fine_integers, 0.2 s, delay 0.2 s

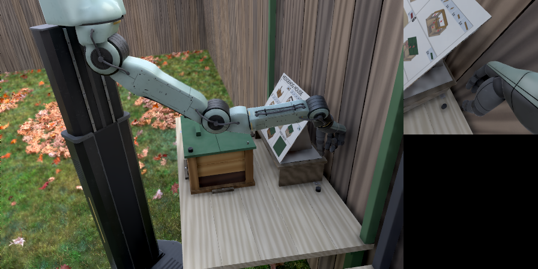R 622 530 200, 0 0 -100, 25 97 0, 31, tips 19 31 149, 31 81 150, 9 82 150, -13 49 79. Base. Camera 944 -545 897, -59 64 -49, 77 63 -9
62179,53030,20006,3898,31167,-47,3115,1931,3109,14853,3091,8106,14957,866,8162,15000,-1325,4864,7940,0,0,0

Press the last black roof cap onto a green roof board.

62185,53059,15959,3893,31171,-53,3104,1921,3120,14853,3026,8190,15038,822,8238,15015,-1323,4799,7890,1,0,-4
